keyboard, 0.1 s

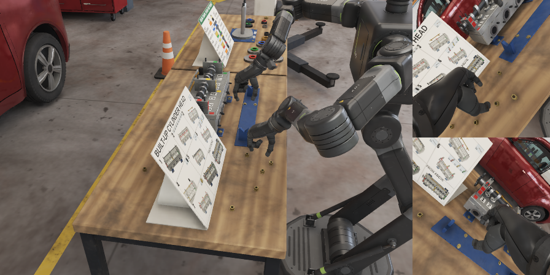R 144 700 1353, 3 100 -1, -100 3 2, 28, tips 15 17 124, 15 77 125, 6 43 75, -10 41 66, -21 39 60. L 175 771 1092, 0 100 0, 86 0 -52, 28, tips 15 -17 124, 15 -77 125, 6 -43 74, -10 -40 66, -22 -39 60. Base. Camera 860, -1 55 84, 100 1 0

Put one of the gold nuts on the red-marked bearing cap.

R> d5 f3 s15 L> d3 f9 s3 x1
